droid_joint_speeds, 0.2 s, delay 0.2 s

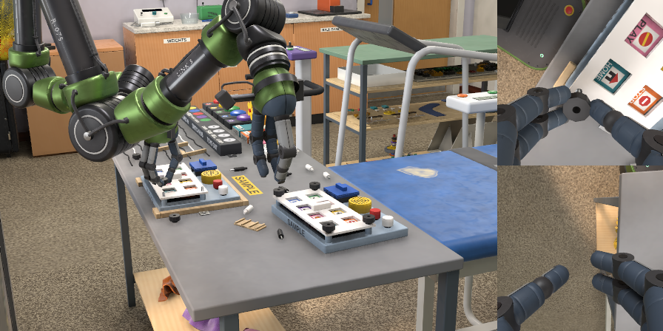R joints 41 10 121 -28 -100 -146, 378 -547 1074, 0 0 -100, -4 100 0, 20, tips 0 -19 145, 12 18 147, -12 18 147. L joints -52 -16 116 -38 -93 -103, 310 34 890, -3 -1 -100, 86 50 -3, 16, tips 0 16 146, 12 -17 146, -12 -18 147. Torso joints 722. Base. Camera 48 -1458 1387, 29 91 -30, 95 -31 -3

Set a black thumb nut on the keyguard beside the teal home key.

[0.00, 0.00, 0.00, 0.00, 0.00, 0.00, 0.84, 0.000, 0.000, 0.000, 0.000, 0.000, 0.000, 0.000, 0.000, 0.000, -0.01, -0.01, -0.03, 0.00, 0.02, 0.03, 0.99, 0.000, 0.000, 0.000, 0.000, 0.000, 0.000, 0.000, 0.000, 0.000, 0.000, 0.000, 0.000, 0.00]
